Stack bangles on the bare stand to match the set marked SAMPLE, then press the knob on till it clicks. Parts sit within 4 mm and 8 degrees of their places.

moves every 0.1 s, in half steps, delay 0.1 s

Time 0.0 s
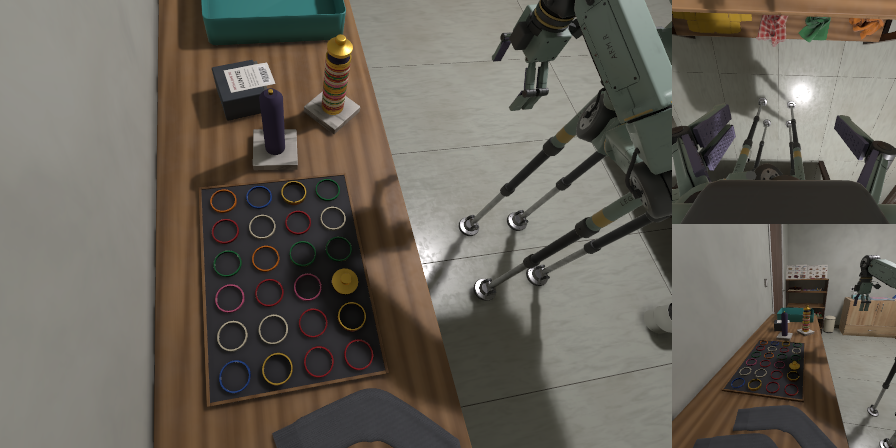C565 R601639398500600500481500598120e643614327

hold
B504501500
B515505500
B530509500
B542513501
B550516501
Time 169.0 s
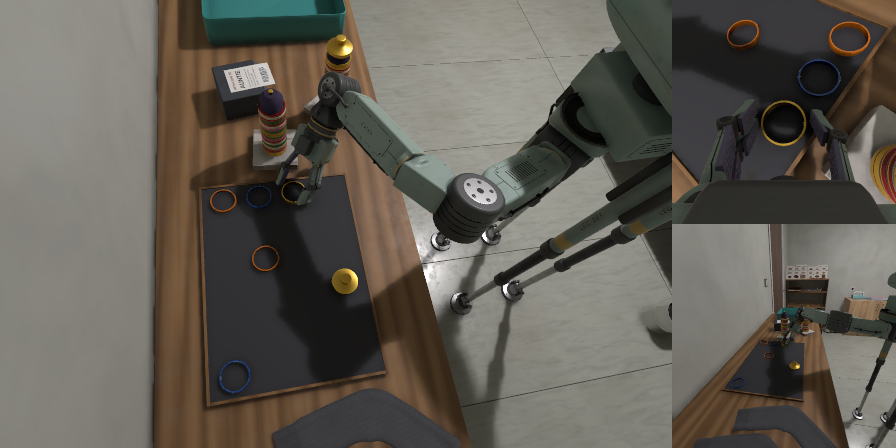C565 R492698364463576447427511568068e569639325

hold
R500500500500500500489
hold
hold
hold
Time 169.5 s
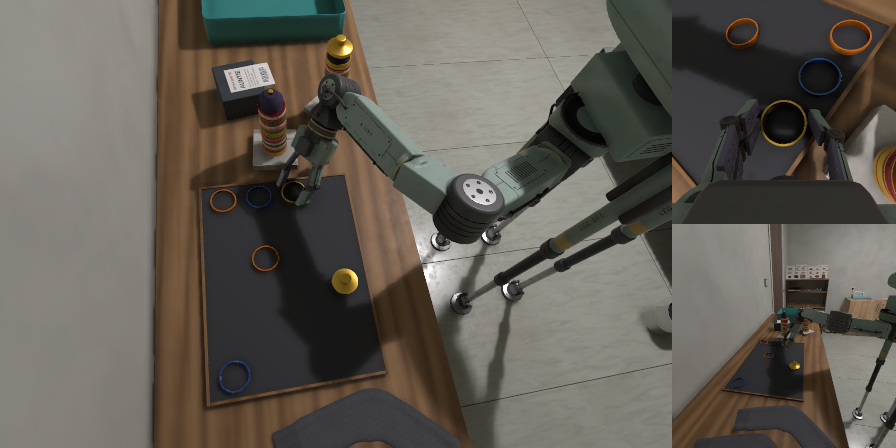C565 R492698364463576447427511568060e569639325

hold
hold
R501478502501500502496
R499452503501502502500e506484499
R496426509500510500500
R492414518500520500500
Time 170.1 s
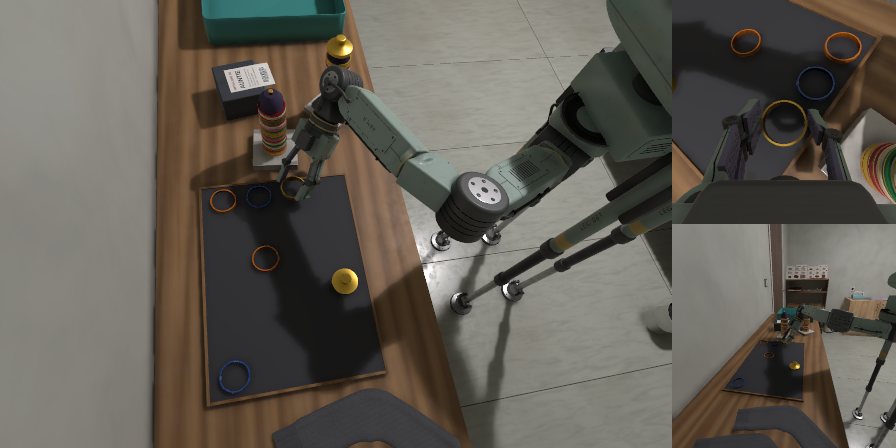C565 R492691365461576448428511569059e569638324

R492416523501528502500
R492428523501534502500
R490438522501536502500
R489438525501538502500e521492481
R489436525502538503500e512516477
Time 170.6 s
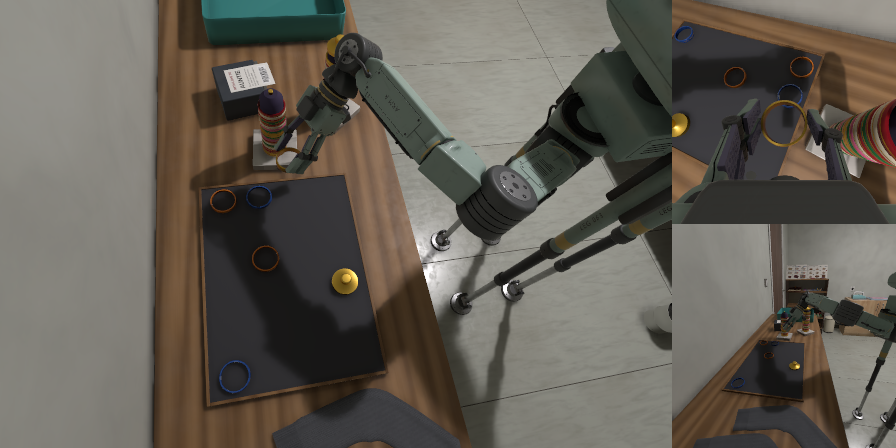C565 R490671371447576462452509587059e575628322

R491438524502538503500e509522479
R489440525501538502500e510506485
R490438527503538501500e512498489
R488438528503536501500e508498493
R486440529501536502500
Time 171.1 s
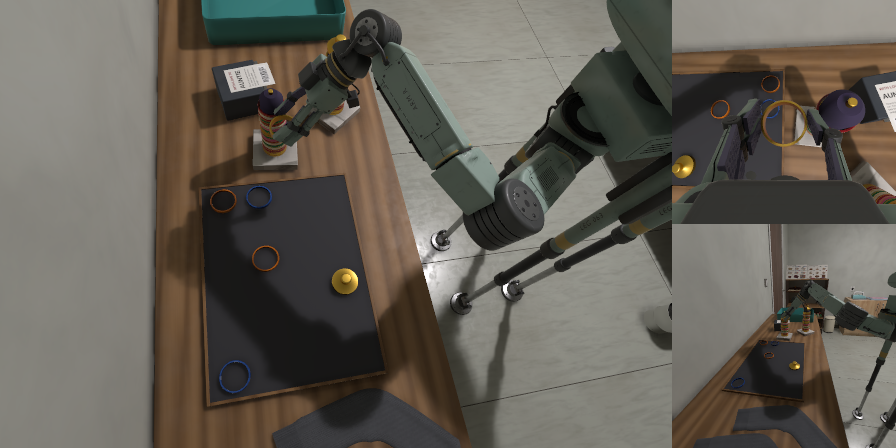C565 R487653378437576486486507599059e578630317

R484440537501538502500
R481444543504534502500
R477462552503524501500
R476482558500512500500
R480500549501504502500
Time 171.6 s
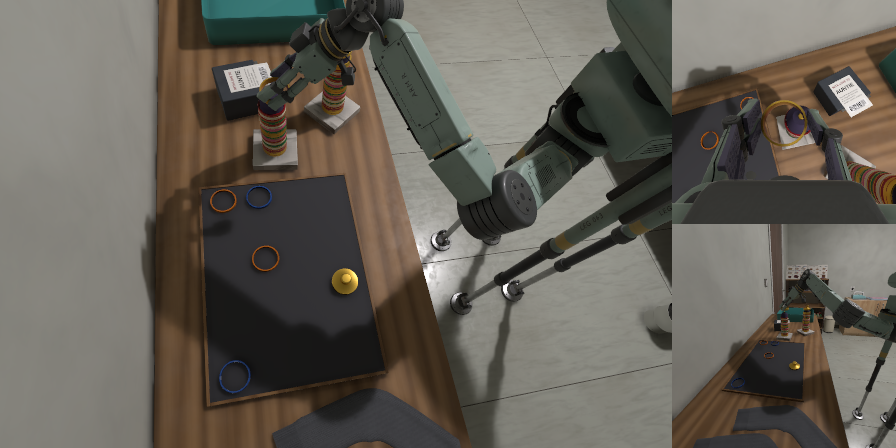C565 R482640390435576506515505599059e576629321

R490514527
R495514507
R499510503
hold
hold
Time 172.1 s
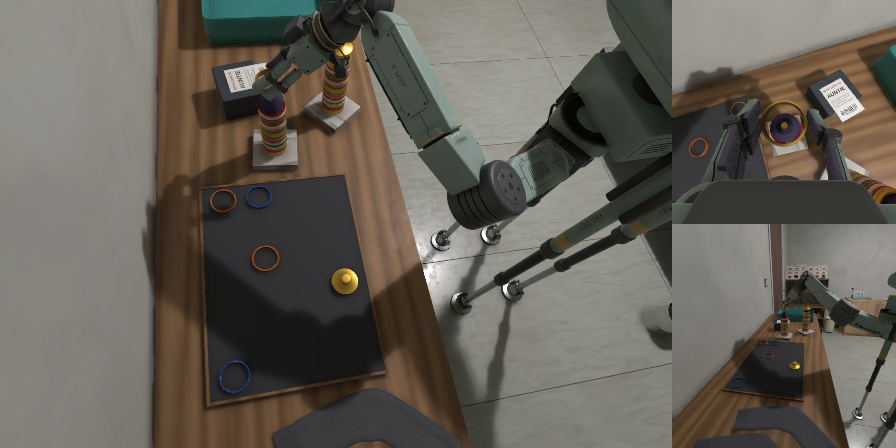C565 R480642396434575506515505599059e572629325

hold
R500520500
R500538500
R499548498
R501548497
R502540499e497524490
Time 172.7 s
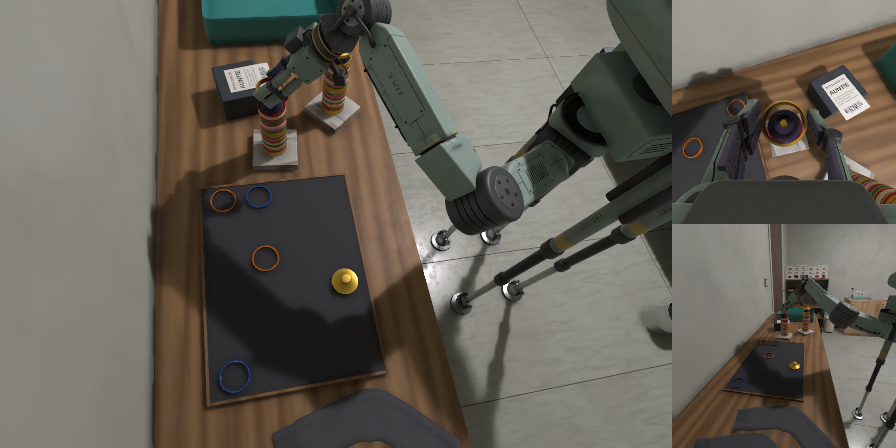C565 R480649396434575506515505599059e572632324

R500526500
R501514502
R500508500500500500510
R500504500500500500509
hold
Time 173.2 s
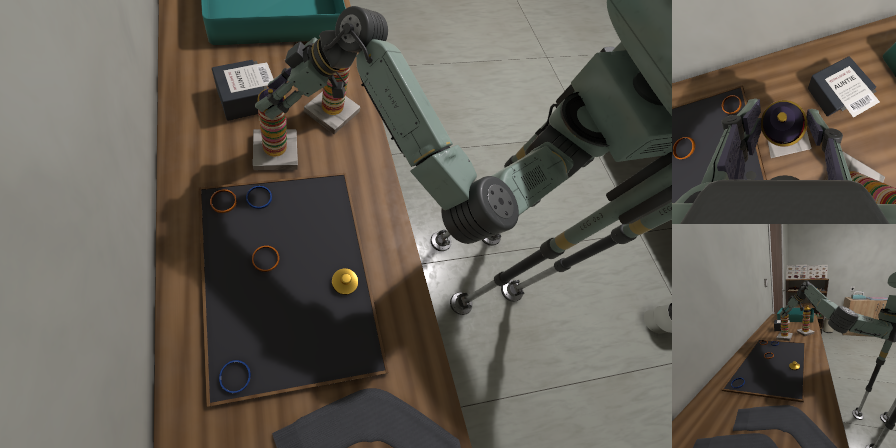C565 R480656396434575506515505599060e572636322

hold
hold
hold
R519494496
R542490492
R562488483
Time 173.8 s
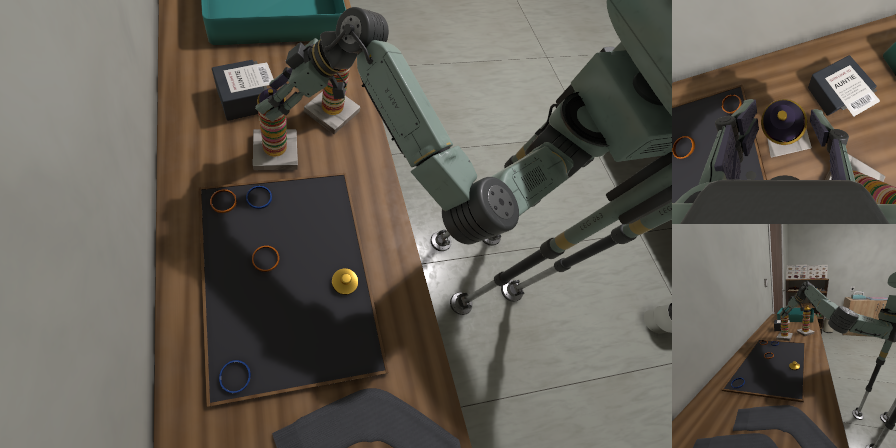C565 R481656395435575506515505599068e573635321

R573494470499500498470
R568508445500498496500
R557524423499496491500e557524442
R549534412499496487500e557530447
R544538408500494484500e559530450
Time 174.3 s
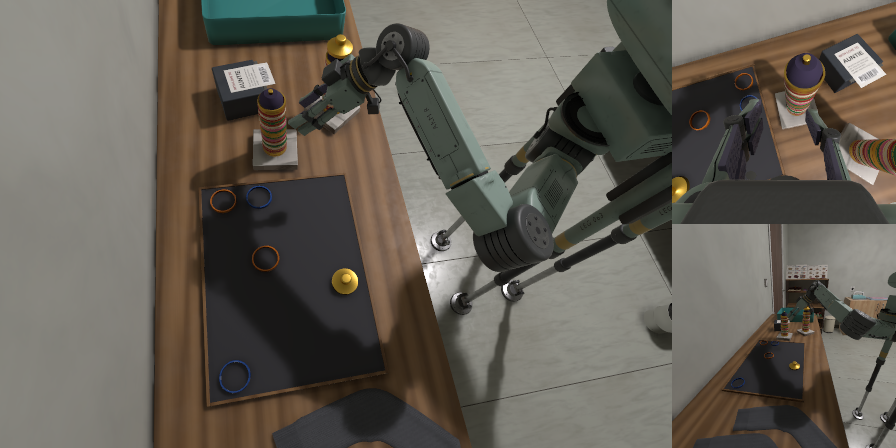C565 R499656383436577505514505599052e585637308

R540536410501492486500e557530455
R539536408501492486500
R541538407500494484500
R540536410500494484500
R539538408500492484500
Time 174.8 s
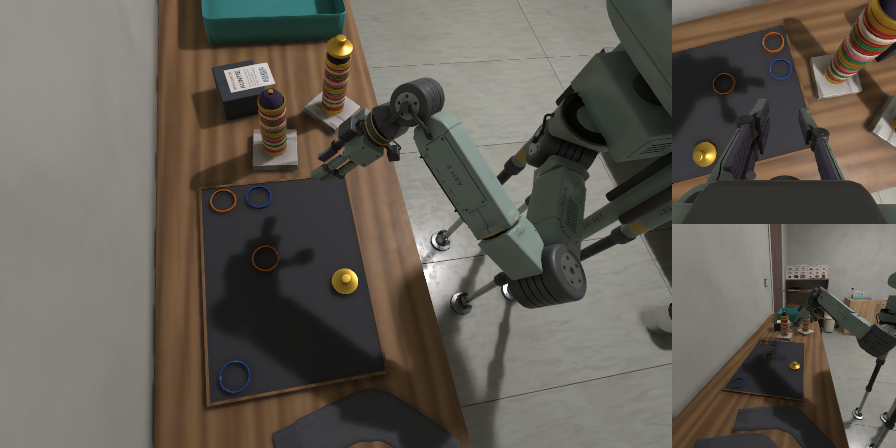C565 R510666358446584502509503600038e602645295

R539538408501492486500
R540536410503494485500
R540534410501494486500
R539534408501492486500
R539534408501492486500e549526488
